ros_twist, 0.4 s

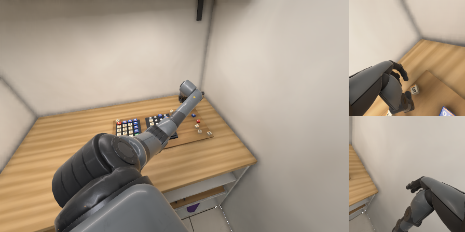R 449 -53 409, 0 0 -100, 100 -1 0, 96, tips 17 -13 122, 29 106 123, 6 107 125, -18 107 121. L 636 580 47, -1 0 -100, -55 -83 0, 15, tips 17 -25 108, 26 -68 109, 6 -44 75, -13 -40 67. Base. Head 50 42. Camera 104 64 607, 48 57 -67, 76 -65 0

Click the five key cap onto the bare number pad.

right_twist: {linear: {x: 0.000, y: -0.002, z: -0.001}, angular: {x: 0.00, y: 0.00, z: 0.00}}
right_gripper: {position: 0.096}
right_thumb: {thumb_x: 0.000, thumb_y: 0.000, thumb_z: 0.000}
right_index: {index_x: 0.000, index_y: 0.000, index_z: 0.000}
right_middle: {middle_x: 0.000, middle_y: 0.000, middle_z: 0.000}
right_ring: {ring_x: 0.000, ring_y: 0.000, ring_z: 0.000}
left_twist: {linear: {x: 0.000, y: -0.003, z: 0.000}, angular: {x: 0.00, y: 0.00, z: 0.00}}
left_gripper: {position: 0.015}
left_thumb: {thumb_x: 0.000, thumb_y: 0.000, thumb_z: 0.000}
left_index: {index_x: 0.000, index_y: 0.000, index_z: 0.000}
left_middle: {middle_x: 0.000, middle_y: 0.000, middle_z: 0.000}
left_ring: {ring_x: 0.000, ring_y: 0.000, ring_z: 0.000}
cmd_vel: {linear: {x: 0.000, y: 0.000}, angular: {z: 0.002}}
head: {pan: 0.00, tilt: 0.00}
